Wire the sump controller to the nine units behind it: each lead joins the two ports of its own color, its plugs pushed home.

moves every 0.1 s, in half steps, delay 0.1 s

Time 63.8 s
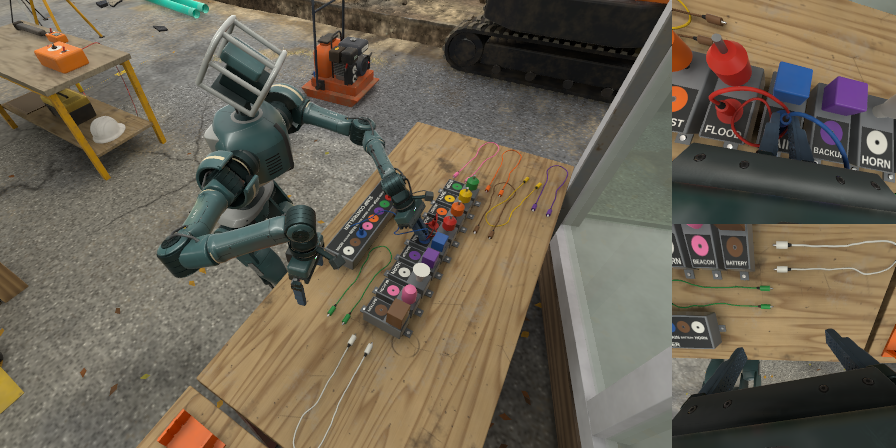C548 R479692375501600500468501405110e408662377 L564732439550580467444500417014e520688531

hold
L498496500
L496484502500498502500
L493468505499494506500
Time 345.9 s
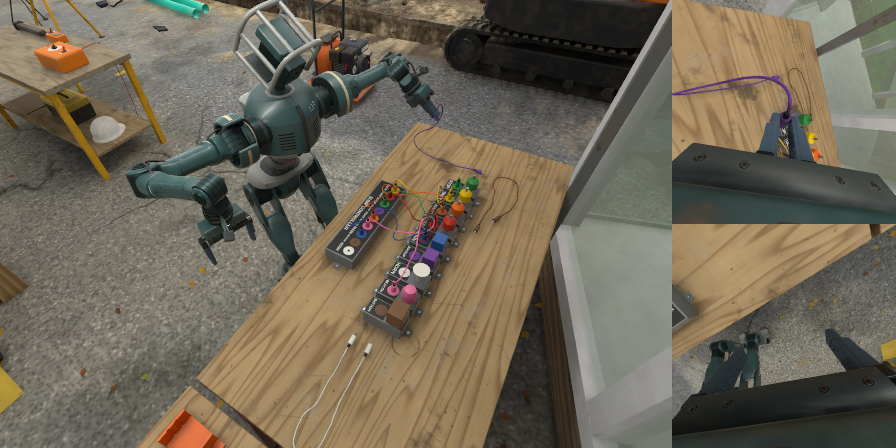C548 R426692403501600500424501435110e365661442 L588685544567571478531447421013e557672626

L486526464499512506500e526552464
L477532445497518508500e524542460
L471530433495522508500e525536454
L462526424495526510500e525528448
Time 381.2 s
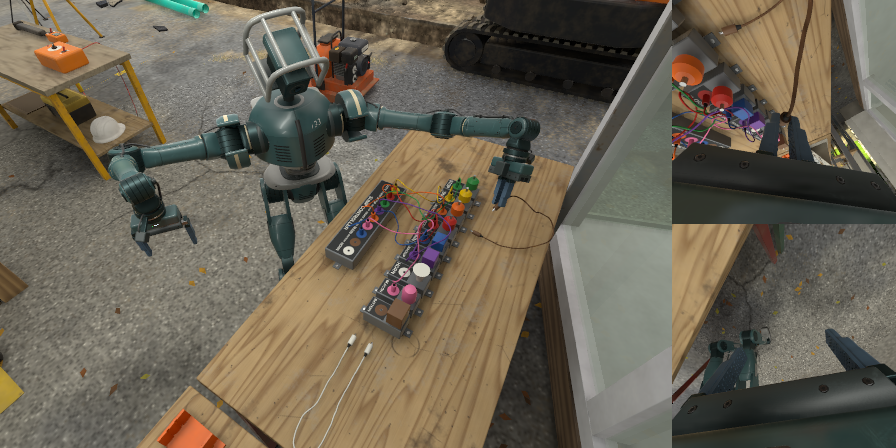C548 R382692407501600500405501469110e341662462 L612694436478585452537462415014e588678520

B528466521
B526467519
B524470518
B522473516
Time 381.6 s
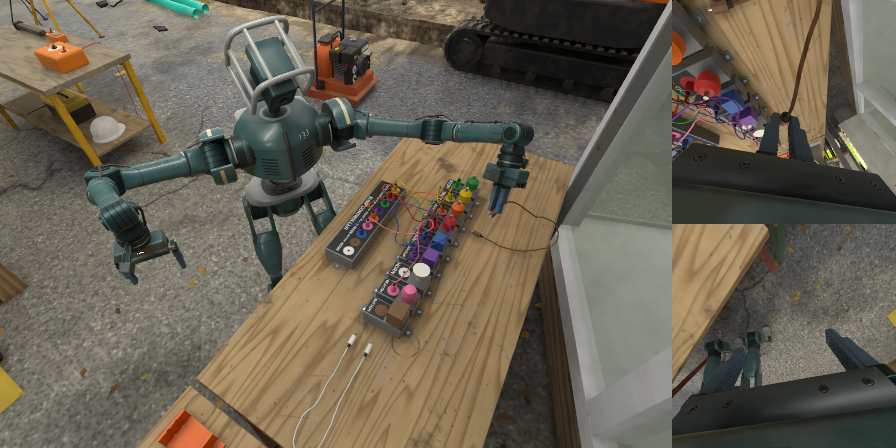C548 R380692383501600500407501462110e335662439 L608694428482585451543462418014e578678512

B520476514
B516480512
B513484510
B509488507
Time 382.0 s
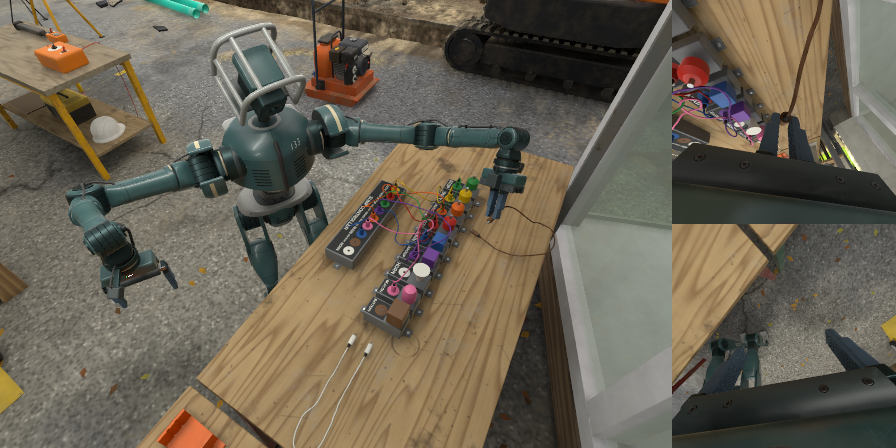C548 R380692368501600500409501458110e332662422 L605694423484585450546462420014e572678506

B506493504
hold
hold
hold
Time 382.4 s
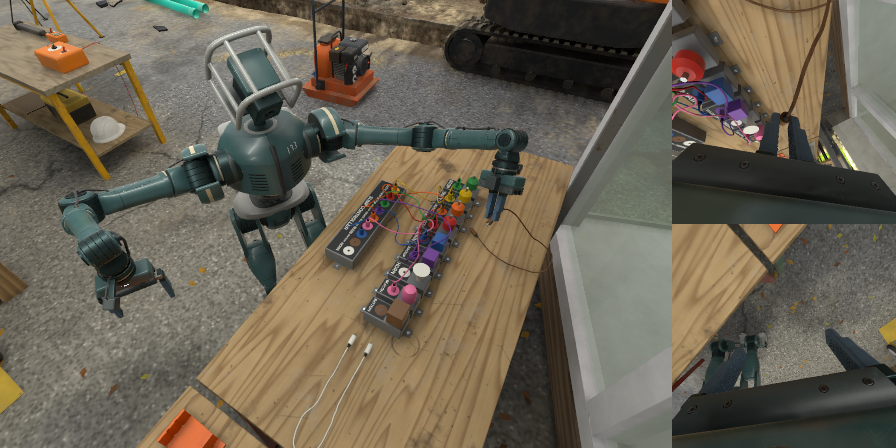C548 R380692363501600500410501457110e332662416 L604694422485585450547462421014e570678503

hold
hold
hold
hold
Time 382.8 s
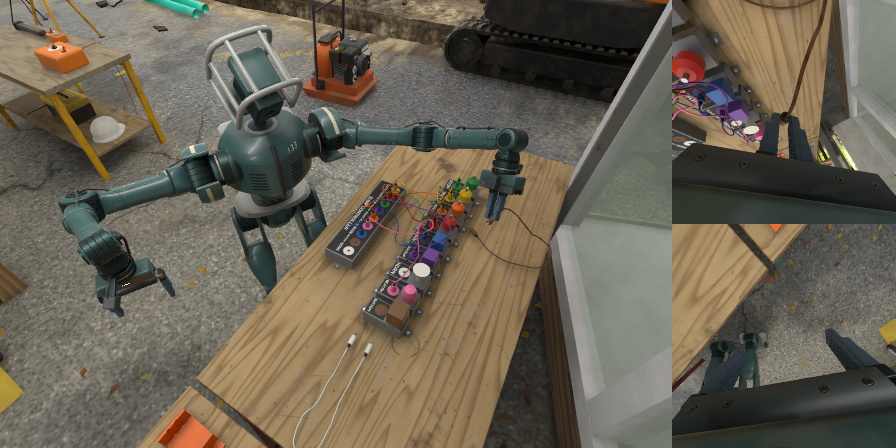C548 R380692364501600500410501457110e332662416 L604694422485585450547462421014e570678504

hold
hold
hold
hold
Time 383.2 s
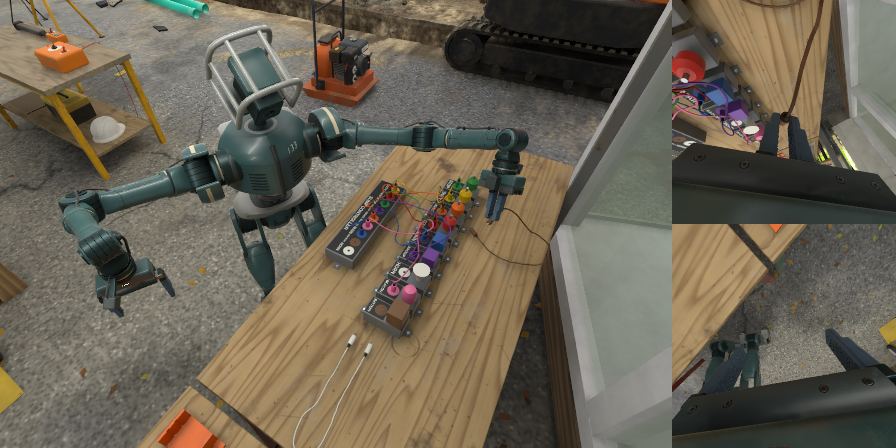C548 R380692364501600500410501457110e332662416 L604694422485585450547462421014e570678504

hold
hold
hold
L498500498
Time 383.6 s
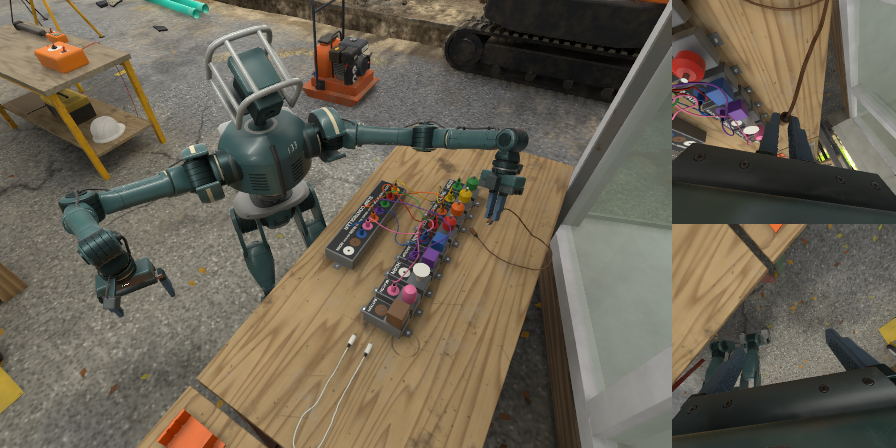C548 R380692364501600500410501457110e332662416 L604694422485585450547462421014e570678504

L491498487500504496500
L481498472503508492500
L463496448505514486500
L445494426506520483500
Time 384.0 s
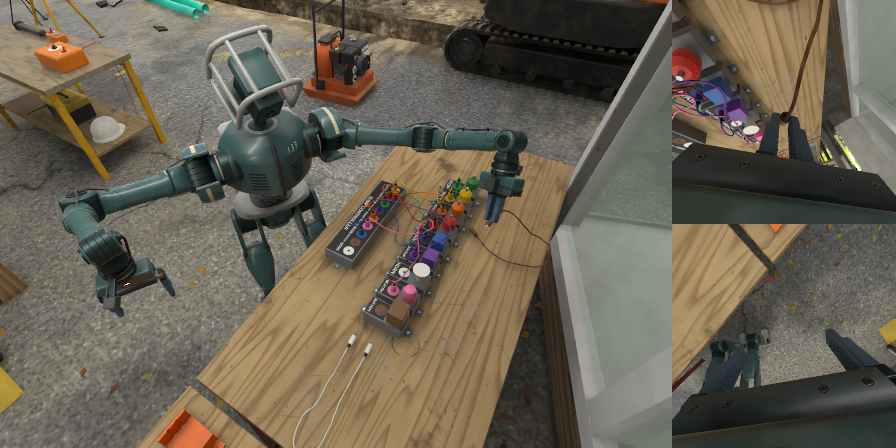C548 R380692364501600500410501457110e332662416 L602694419486586451544461419014e569678502

L433492409508524479500
L426492400508524477500
L422490395506520477500
L422490395506518479500
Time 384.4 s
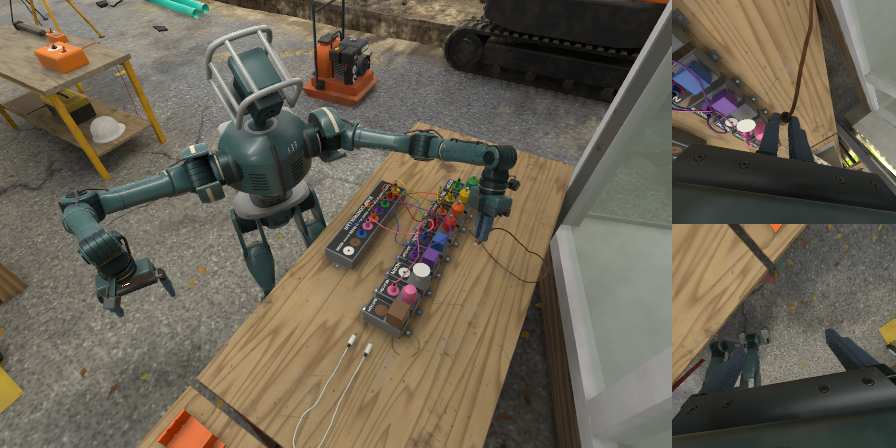C548 R380692364501600500410501457110e332662416 L588692400491590458524461411014e565675486

L424492396506512481500e443466408
L424492398506508483500e431460408
L419492405506508483500e421464411
L412496415506512481500e415474423
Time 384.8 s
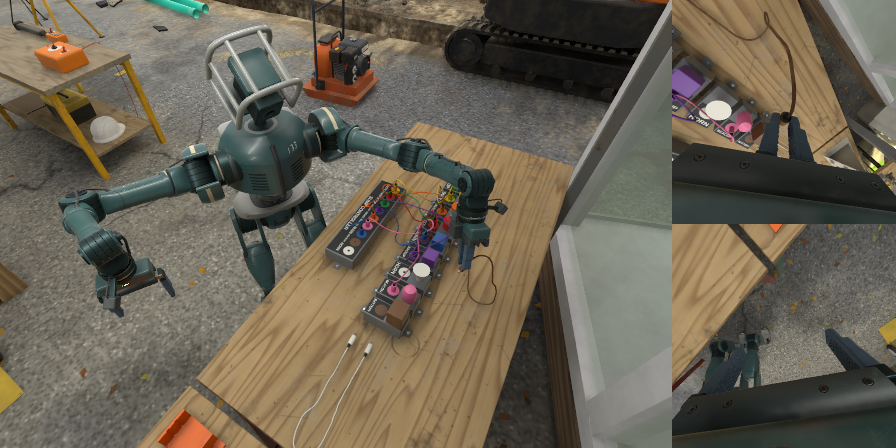C548 R380692364501600500410501457110e332662416 L571690378501593463509463407014e552668466

L403506430504518478500e433484443
L393514443505526474500e448500462
L388518456503532472500
L387524466501536472500
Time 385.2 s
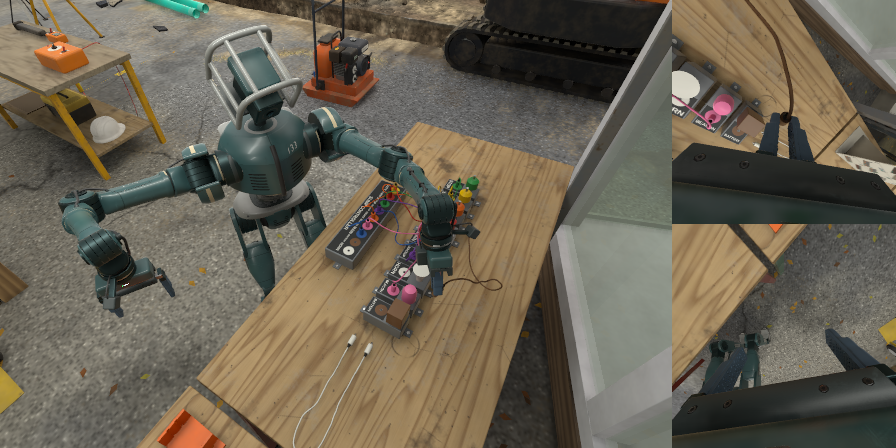C548 R380692364501600500410501457110e332662416 L549691362512593466490467406014e537665452

L395526481499536474500
L408526499499538474500
L421528522497542472500
L435534544495544471500e547522529
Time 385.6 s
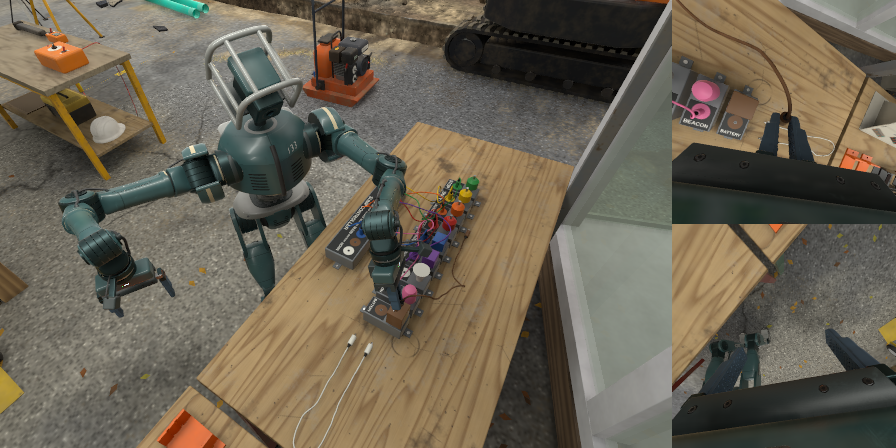C548 R380692364501600500410501457110e332662416 L526696358521589461459472413014e534670450

L458544560495540471500
L481552566497532472500
L510570561503522470500
L531582551507512473500
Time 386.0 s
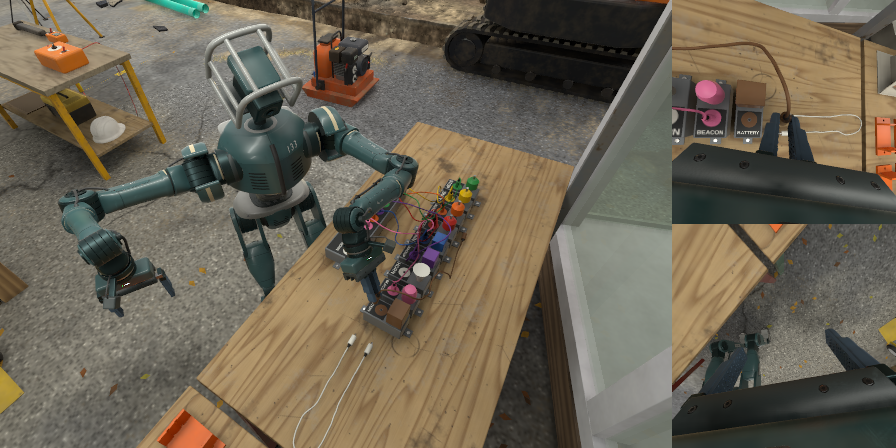C548 R380692364501600500410501457110e331661416 L516705370527582449430481431014e546675458

L533586536510506479500
L524580519510502485500e505524507
L514560505507500491500
L506536501505498494500
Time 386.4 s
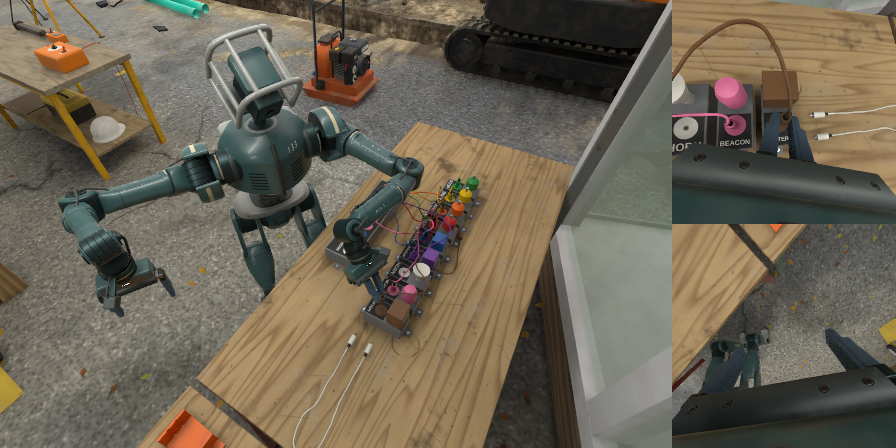C548 R380692364501600500410501457110e332662416 L522723378538579452424497435014e550682463

L502516500
hold
L500500500
hold
hold
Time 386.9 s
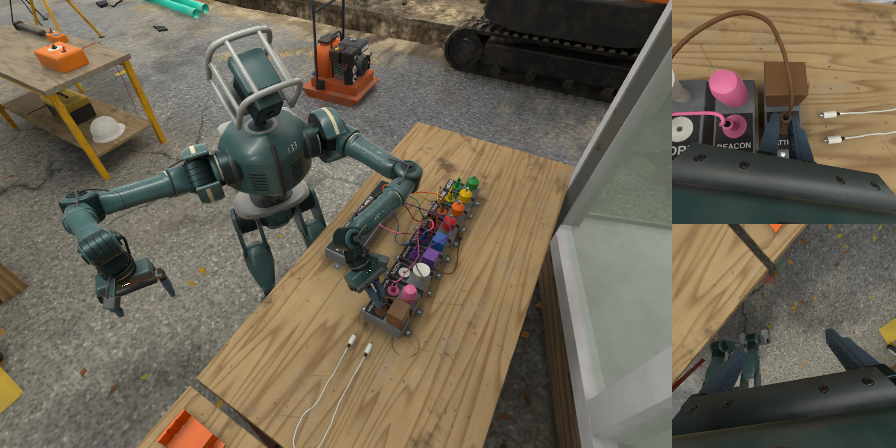C548 R380692364501600500410501457110e332662416 L522728378540579454424500435014e549684462

L498502498
L496506498
L496508498
L498506498
hold
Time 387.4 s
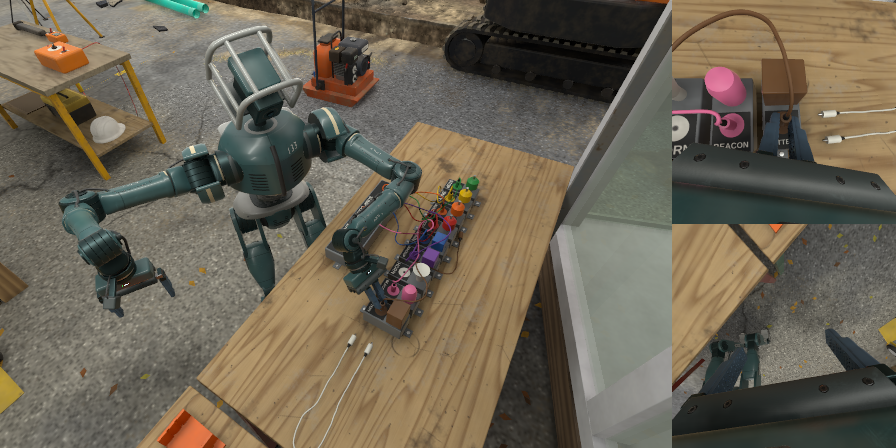C548 R380692364501600500410501457110e332662416 L522729377540579454424500435014e549684461

hold
hold
L500504500
L500510500
L500514500
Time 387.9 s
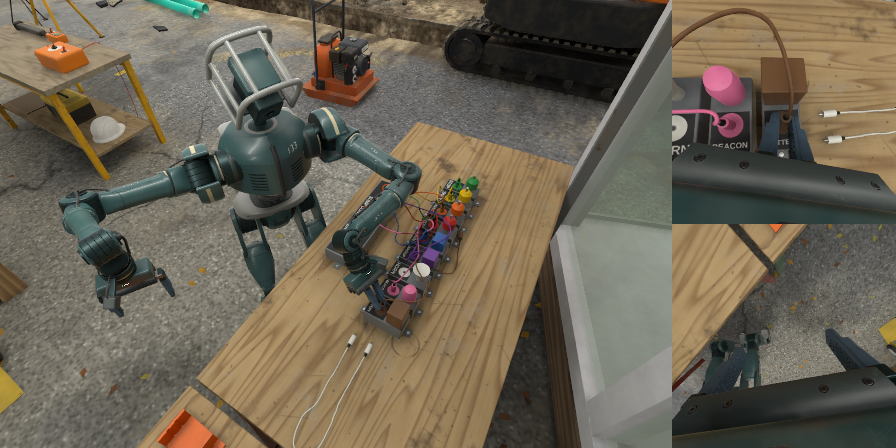C548 R380692364501600500410501457110e332662416 L521730377540579454424500435014e549685461

L500516500
L500520500
L500524500
L502528500
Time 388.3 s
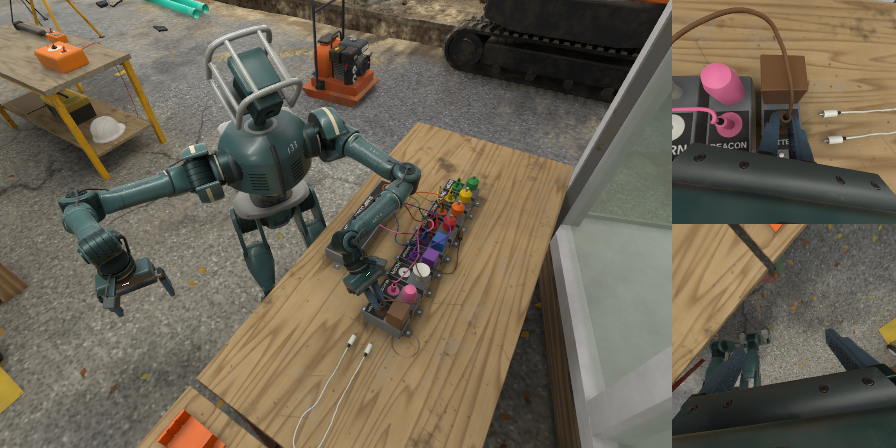C548 R379692364501600500410501457110e332662416 L521731377541578453425500434014e549686461

L502534500
L502538500
L502544500
L502540500
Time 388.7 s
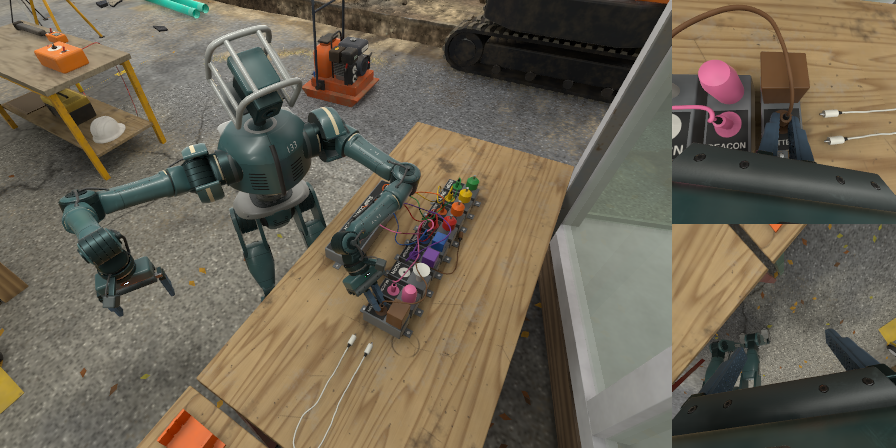C548 R379692364501600500410501457110e332662416 L521732377541577452425499434014e549687461

hold
hold
L502530500
L502520500
L502514500
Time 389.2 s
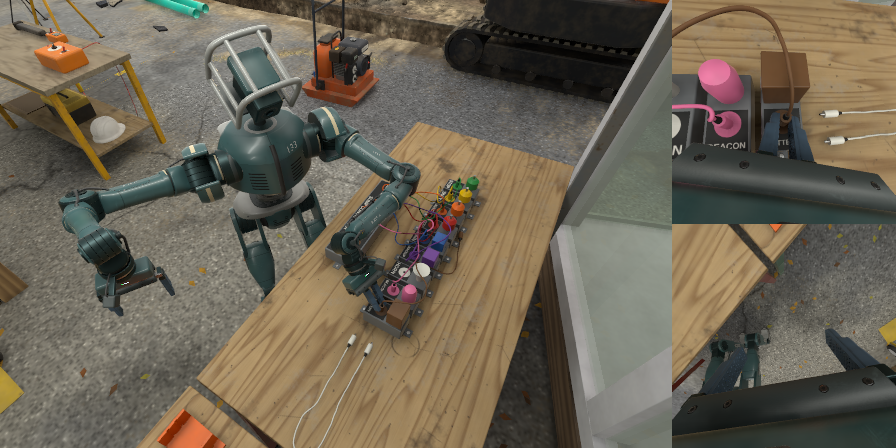C548 R379692364501600500410501457110e332662416 L521732377542577452425499434014e549687461

L502508498
L502506498
hold
hold
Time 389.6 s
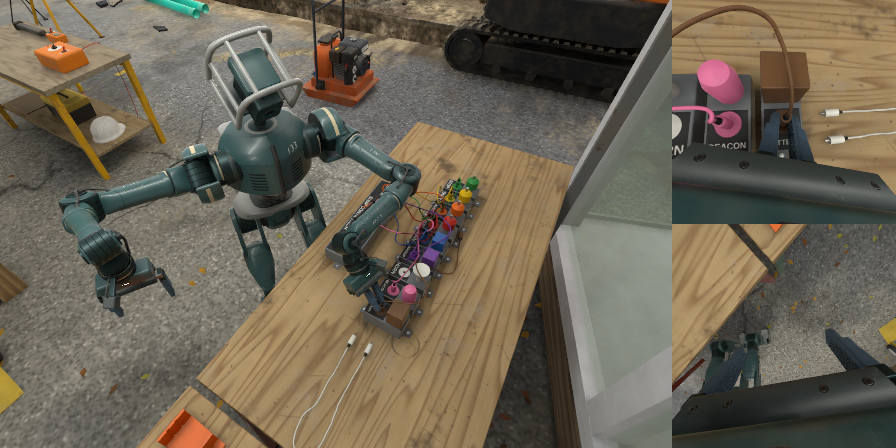C548 R380692364501600500410501457110e332662416 L521732377540579453424500435014e549687461

L502504498
L502500498
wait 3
L502498498
hold
hold
L502498498500500500513
hold
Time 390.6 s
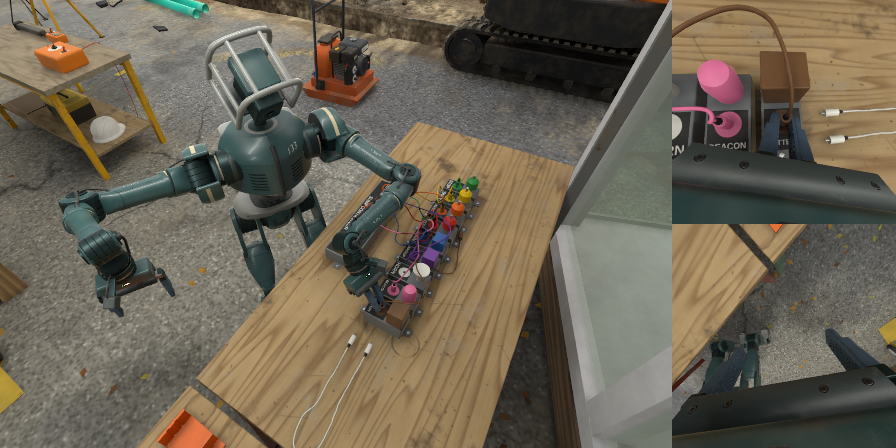C548 R380692364501600500410501457110e332662416 L521732377540579454424500435014e549687461

hold
hold
L496492504
L493476505
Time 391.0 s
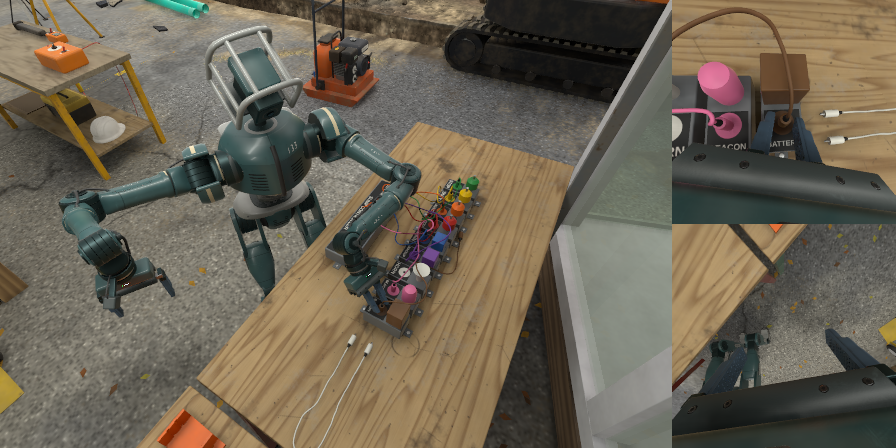C548 R380692364501600500410501457110e332662416 L522732377540579454424500435027e549686461

L491450509
L486420515e502456498
L484398522e504446500
L481390530e502444502
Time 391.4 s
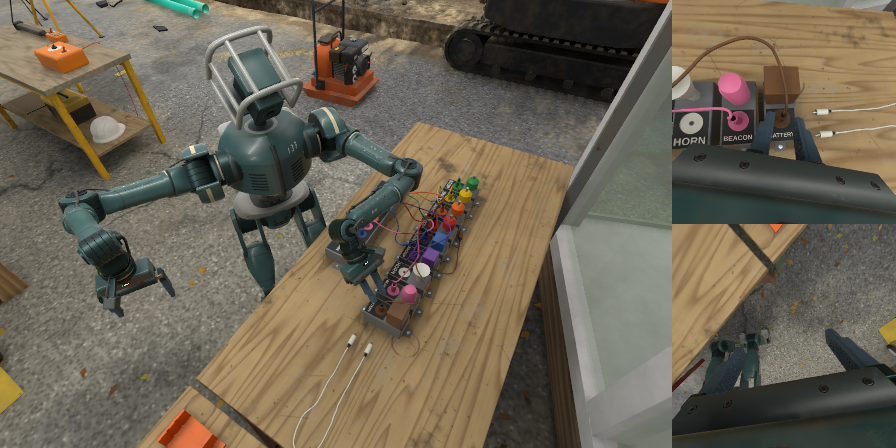C548 R380692364501600500410501457110e332662416 L519718380540579454424500435027e549681461

L492404543
L514422562500498500500
L544440577500496500500
L571456588500494500500
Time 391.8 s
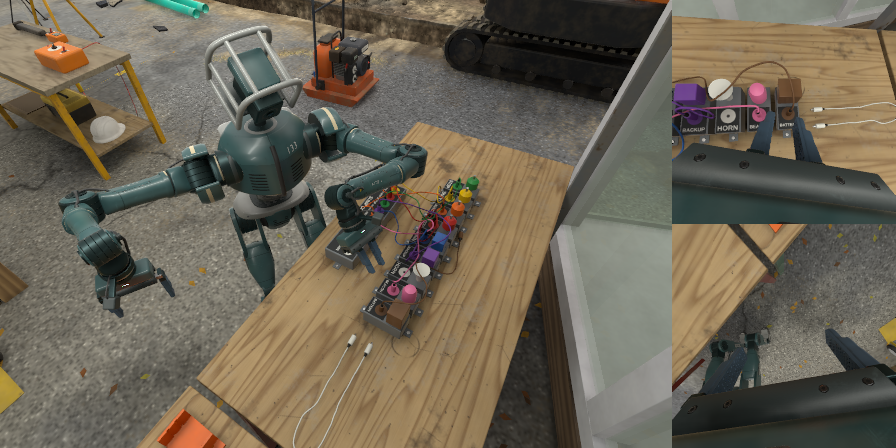C548 R380692364501600500410501457110e332662416 L520699391541579454425500434027e552671465

L585464593500494500500
L591466596500494500500e555494610
L592466598e548494622
L593466596500496500500e537500624
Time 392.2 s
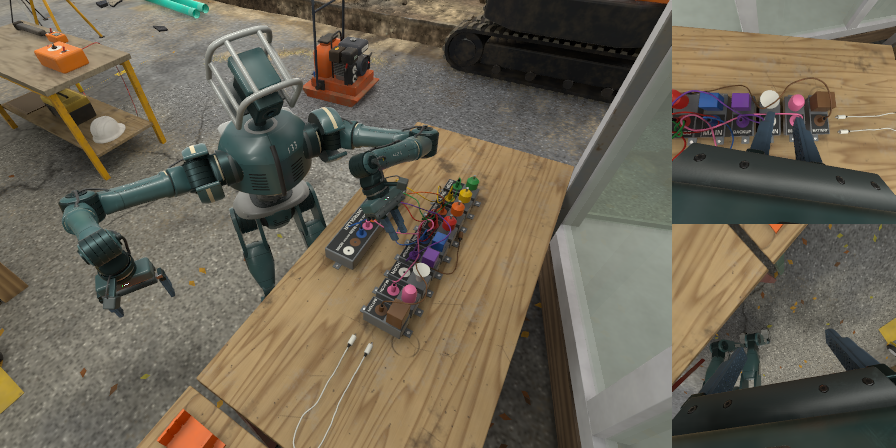C548 R380692364501600500410501457110e332662416 L539690411543578455428500431027e564670485

L593468596500494500500e525502625
L591466596500494500500
L591464596500494500500
L591466596498494500500
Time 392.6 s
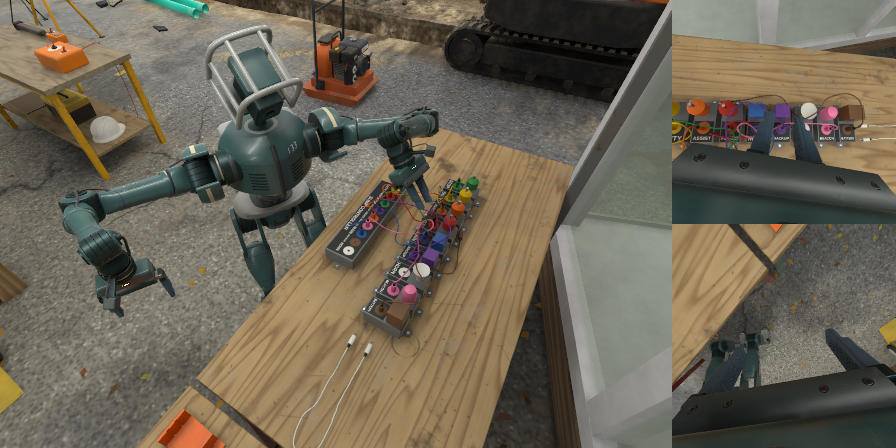C548 R380692364501600500410501457110e332662416 L559682432545578456430500429027e570670513

L587468589498494500500
L580470583
L563474567500496500500
L542482544
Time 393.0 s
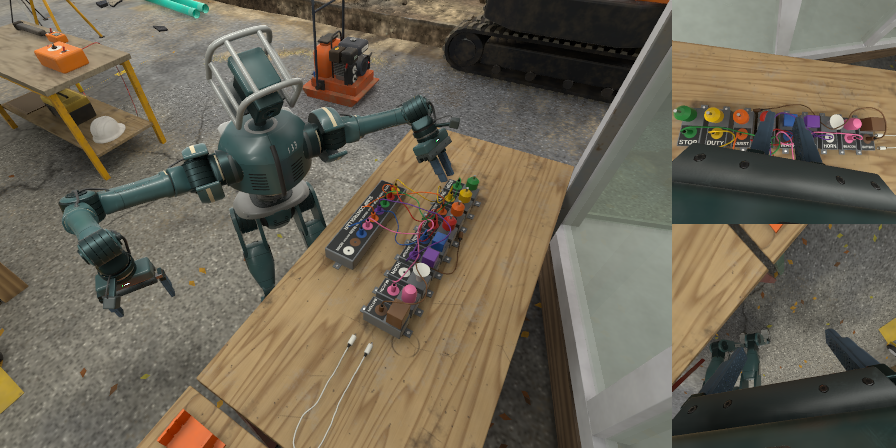C548 R380692364501600500410501457110e332662416 L578675450547577457433499426027e568673535

L522492524
L509498509
hold
hold
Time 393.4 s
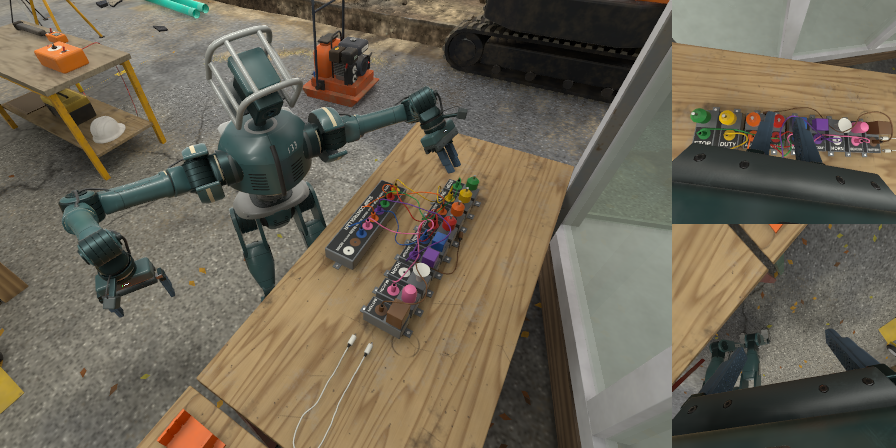C548 R380692364501600500410501457110e332662416 L582673455547577457433500425027e566674541

hold
B500500502
B500500507
B500500515
B500500523
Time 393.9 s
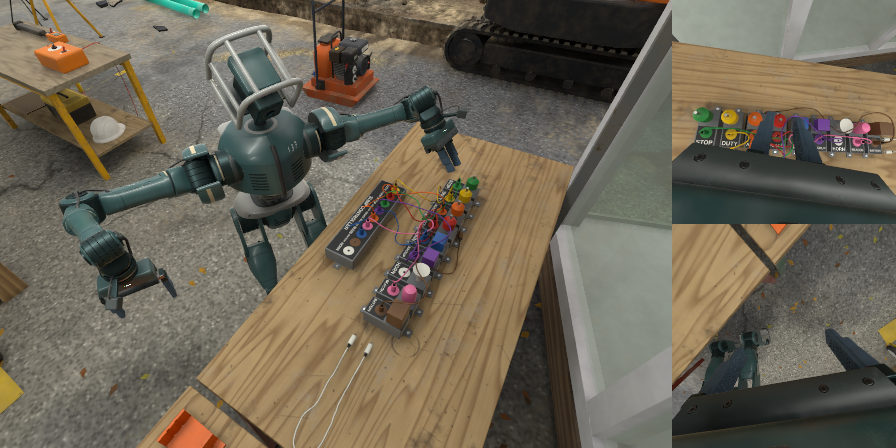C548 R382692363501600500410501456110e332662415 L583674457548577458435500424027e566674542

B500500531
B500500538
B500500545
B500500552
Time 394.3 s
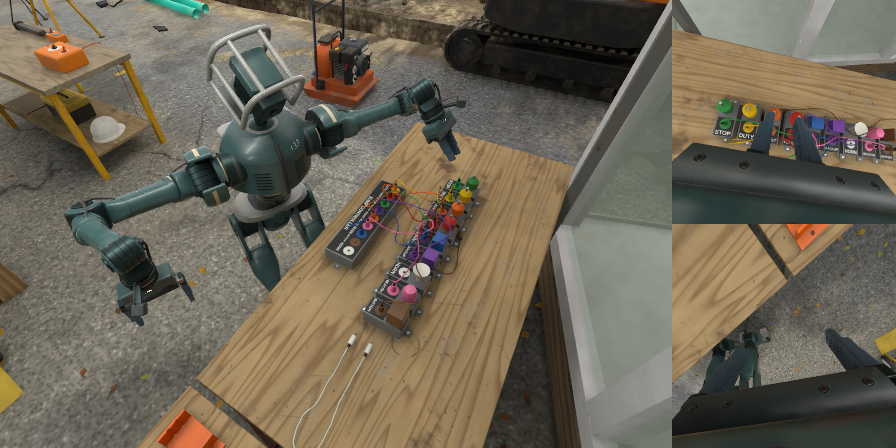C548 R396692358501600500415501447110e340662406 L586674472552577463442500418027e562674553

B500500558
B500500563
B500500568
B500500573
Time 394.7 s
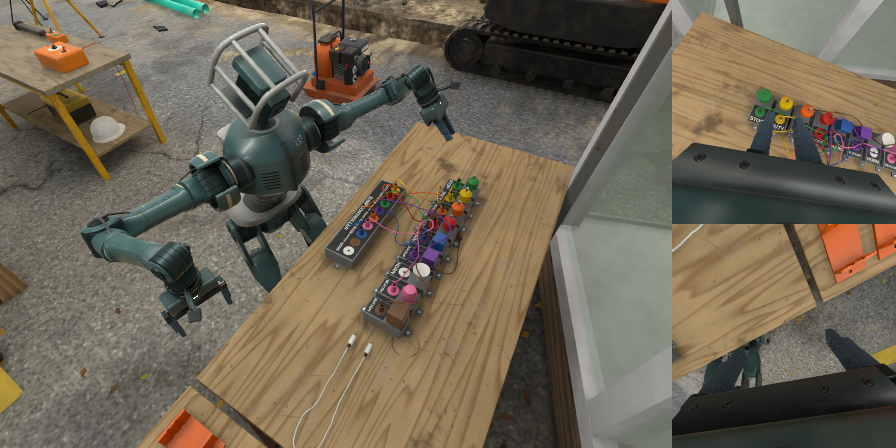C548 R422692353501600500426501432110e358662391 L589674500558577473458500409027e551674574

B500500577
B500500579
B500500581
B500500582
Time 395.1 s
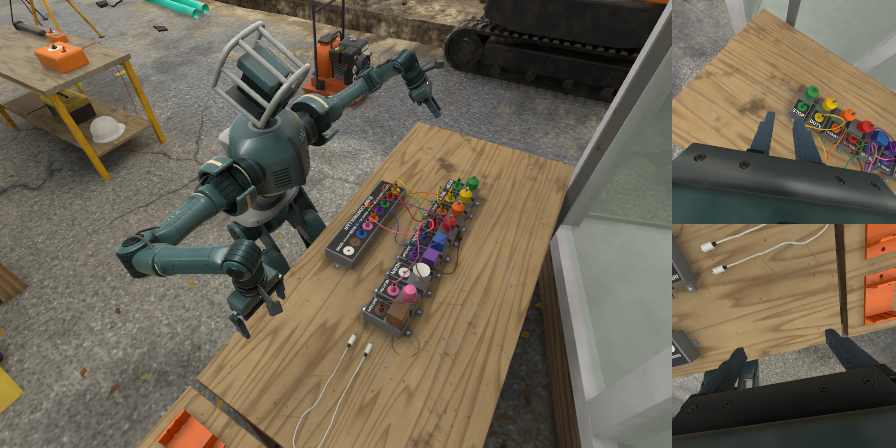C548 R457692354501600500444501417110e385662377 L585674535562577487480500402027e531674598

B500500583
B500500583
B500500582
B500500580
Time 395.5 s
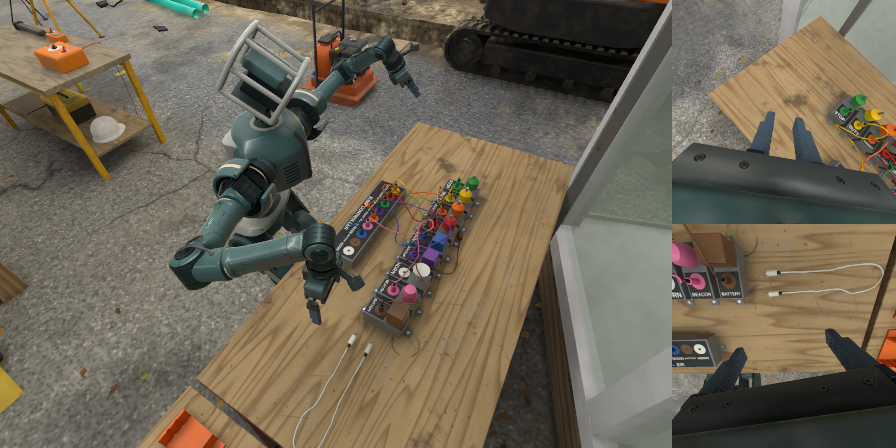C548 R493692364500600501467501406110e418662368 L572674572563577503506500400027e504674619

B500500578
B500500574
B500500570
B500500566
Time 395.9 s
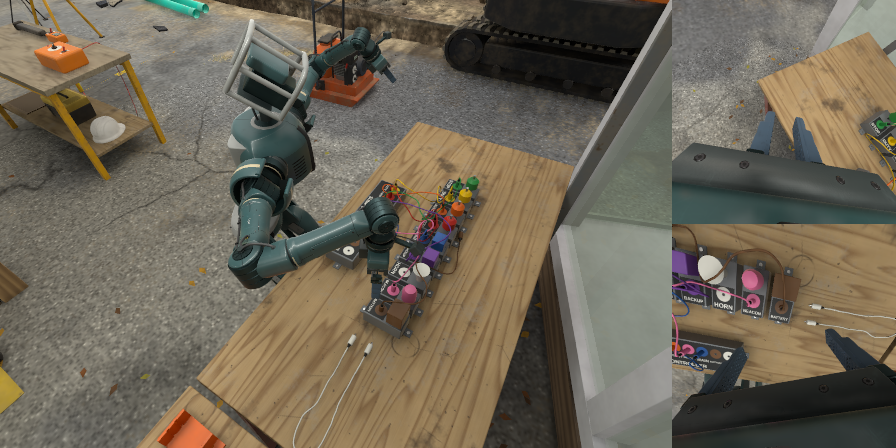C548 R524692381500600501489501401110e450662368 L552674601561577518529500404027e474674632

B500500561
B500500555
B500500548
B500500542
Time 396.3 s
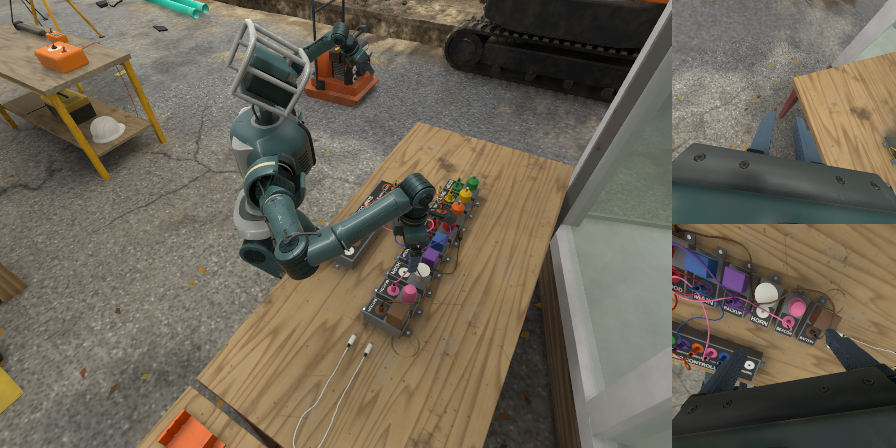C548 R544692399500600501507501400110e475662372 L532674620557577528545500411027e449674637

B500500534
B500500527
B500501519
B500500511
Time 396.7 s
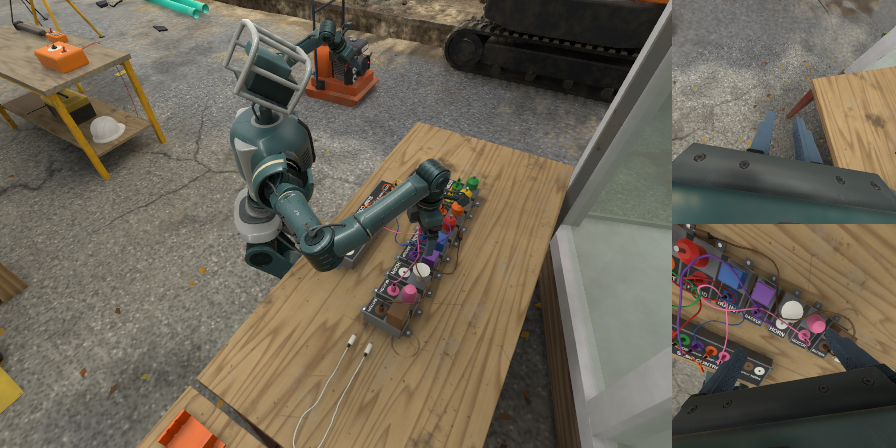C548 R553692410500600501517501401110e488662377 L520674629554577534554500416027e434674637

hold
hold
hold
L500500502
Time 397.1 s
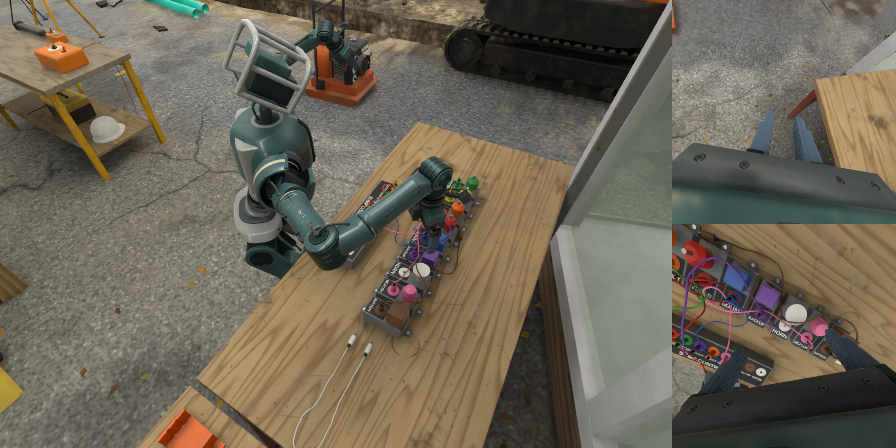C548 R554692411500600501518501402110e491662378 L519673630553577535555500416027e432674637

hold
hold
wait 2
R502500502500502500500
R504502504502506498500
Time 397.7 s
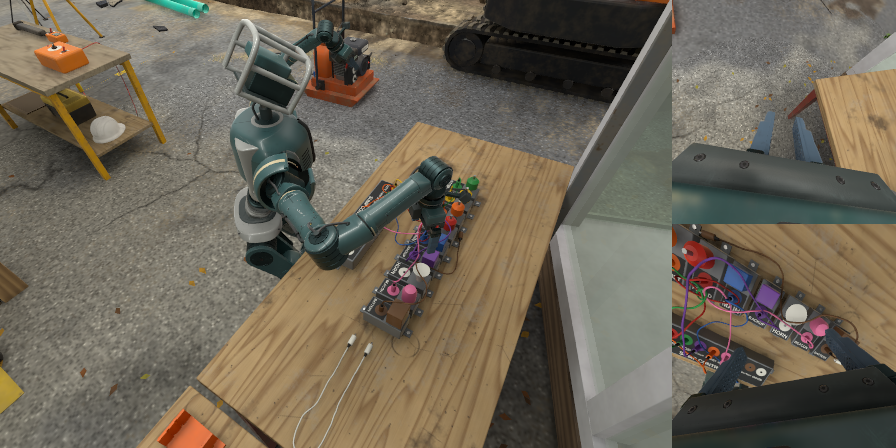C548 R554692411500600501518501402110e491662378 L519673630553577535555500416027e432674637

R508504505502508498500
R509504507504510496500
R513504511504514496500
R513506511507518495500
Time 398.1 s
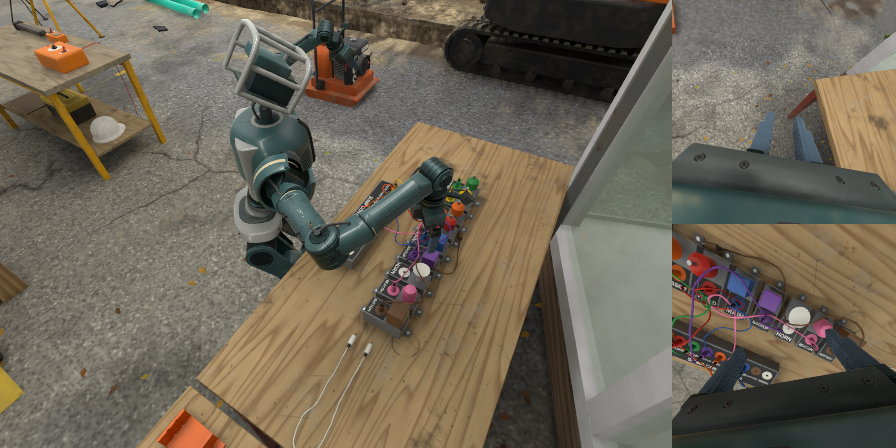C548 R556693413502600503511503401110e491662379 L519674630553577535555500416027e432674637

R517508514507520495500
R518508516509524495500
R522508520511526495500
R524508521511530493500
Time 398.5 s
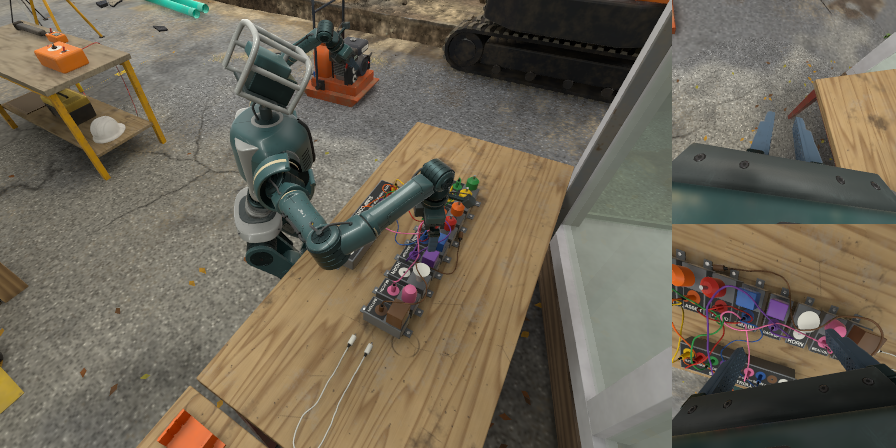C548 R560695416507599508495508400110e492662379 L519673630553577535555500416027e432674637

R526508523513532493500
R528510525515536495500
R529510527519538496500
R531508527521540494500
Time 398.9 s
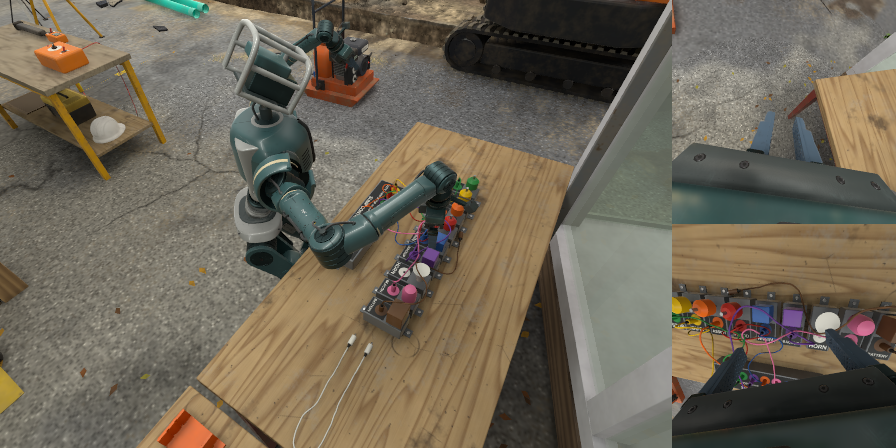C548 R565696421513598515470519406110e493662380 L519673630553577535555500416027e432674637

R533508530521544494500
R533508532522546498500
R535508534526548499500
R539506534530550499500
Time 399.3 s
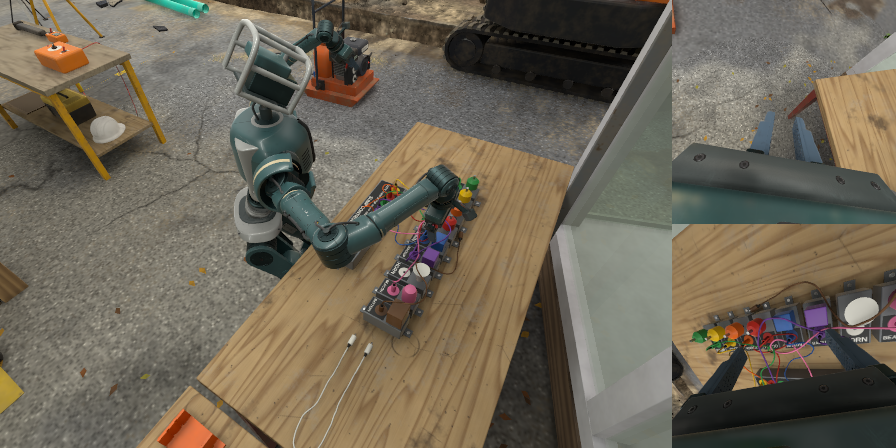C548 R573698428522594526442534426110e495663380 L519674630553577535555500416027e432674637

R539506534532552501500
R539504534534552503500
R541502534536554504500
R541502534540556506500
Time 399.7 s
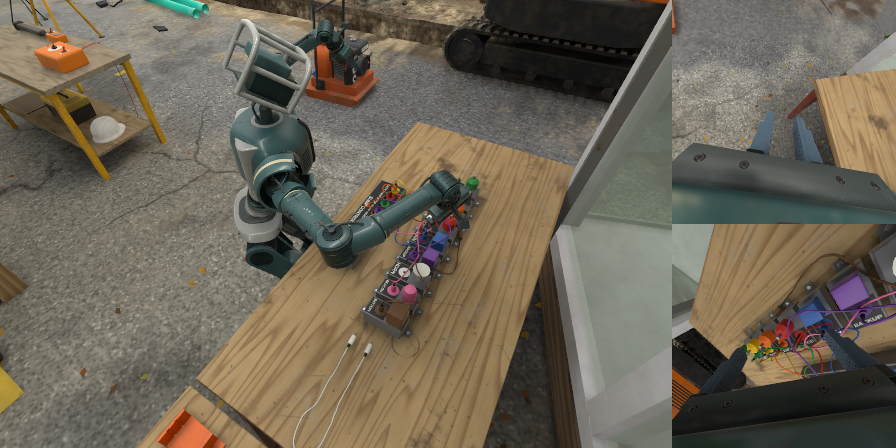C548 R581699435533587537419546463110e497664381 L519674630553577535555500416027e432674637

R541500534543556508500
R541498532547556511500
R541498530549556513500
R541496530553556515500
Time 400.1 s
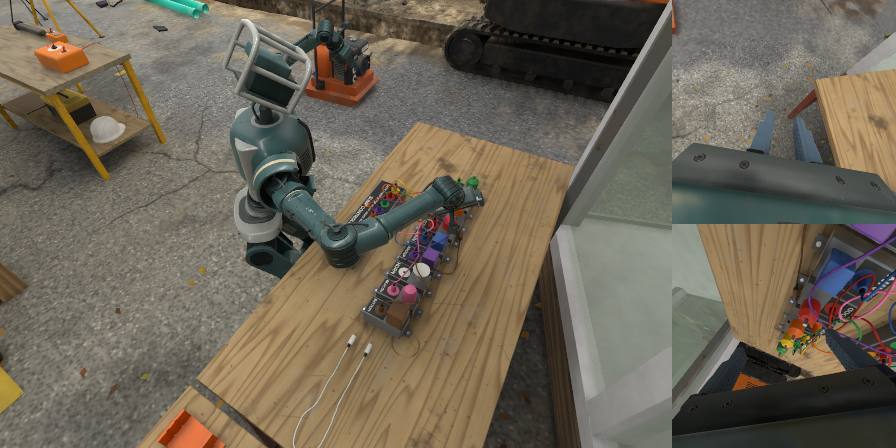C548 R590699442545576548411543516110e499665382 L519673630553577535555500416027e432674637

R541494528554556518500
R542494526558554518500
R542492522560552520500
R540490522564552523500
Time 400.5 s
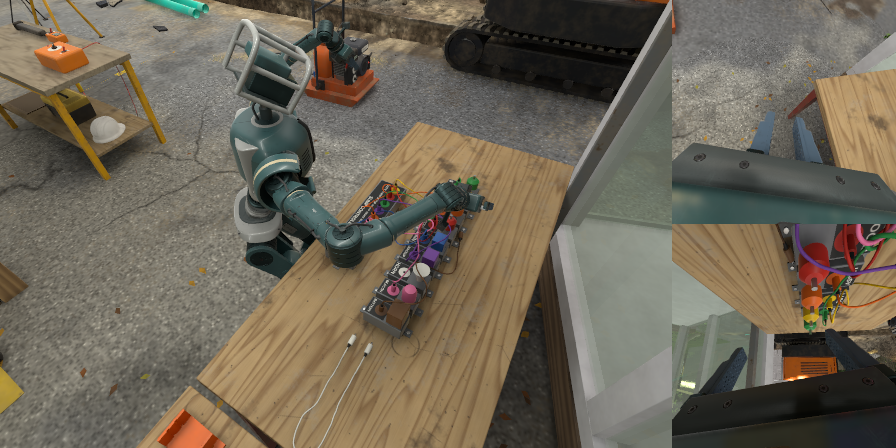C548 R598698448555563555421519558110e501667383 L519674630553577535555500416027e432674637

R537480528576550526500
R534456542591546530500
R530434545601542533500e513500509
R528424539603536535500e511494509
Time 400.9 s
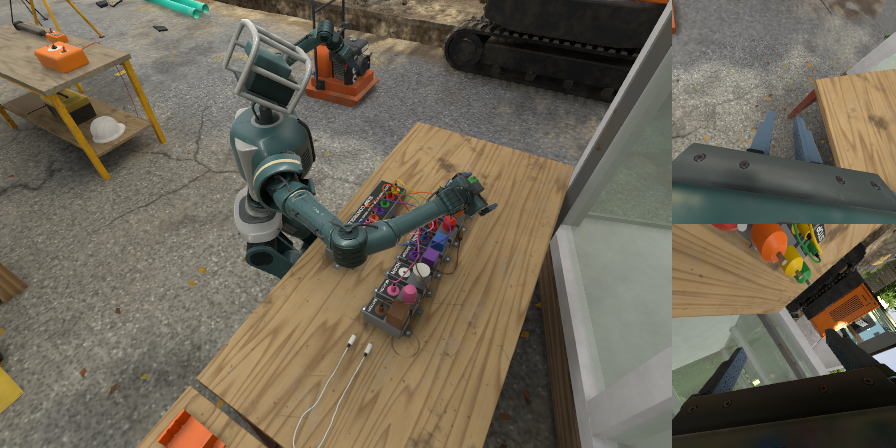C548 R607691456568537564453454576110e504669385 L519673630553577535555500416027e432674637

R530426523599534534500
R534436505597536538500
R535448490596538540500
R538462480594538542500
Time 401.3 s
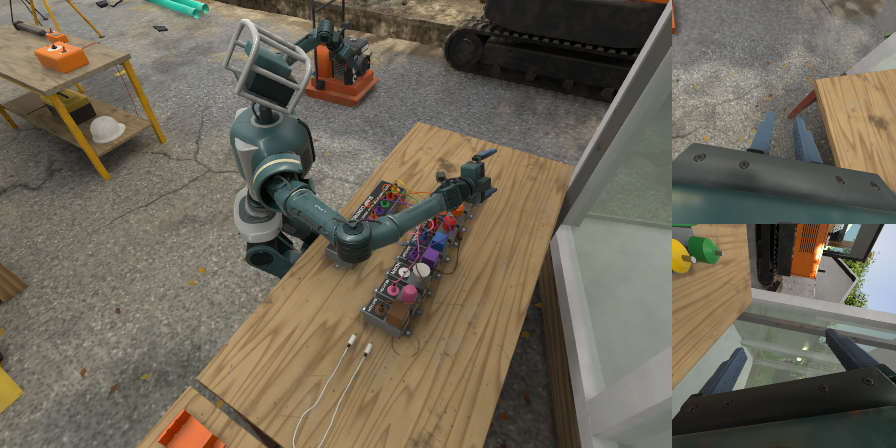C548 R614676459579509561490404528110e506668387 L519673630553577535555500416027e432674637

R538482468592538544500e511498509
R536498460588540545500e511500509
R531516457586540547500e513498511
R524530458582542547500e511496511
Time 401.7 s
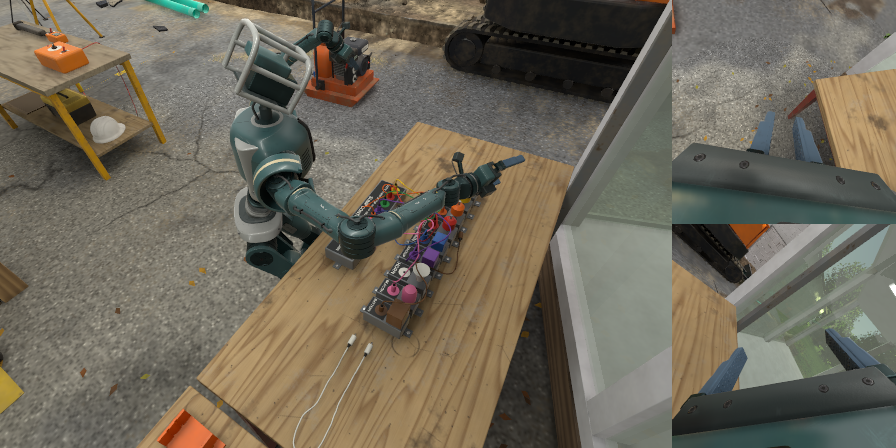C548 R622673452592504539521411459110e509667389 L519673630553577535555500416027e432674637

R514540463572540544500e509496509
R502540476558532542500
R496536481548528539500
R495532471548532537500
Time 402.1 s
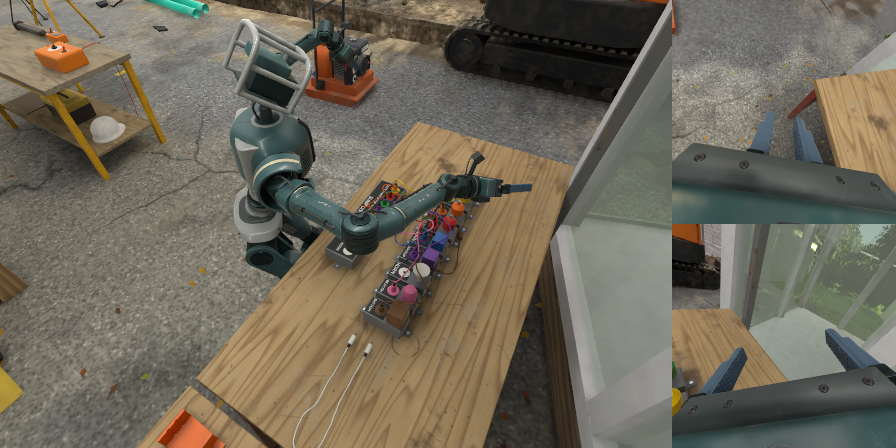C548 R624681445596521519527452416110e511665391 L519673630553577535555500416027e432674637

R497532451554540540500
R495528435560548540500e500490502
R489528433562552539500e500490502
R482530440563554537500e496492500
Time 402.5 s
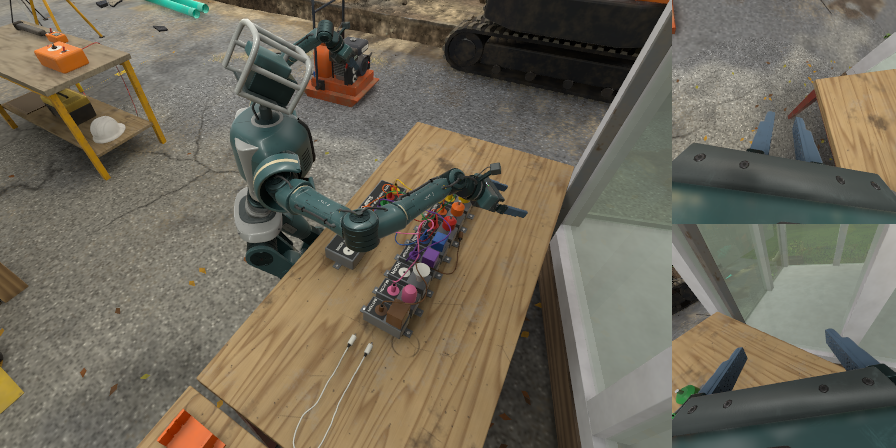C548 R624687436591541505509491401110e511663392 L519673630553577535555500416027e432674637

R473534445562554539500e498494500
R467536448562556539500
R463538450560560540500
R458540457560560540500
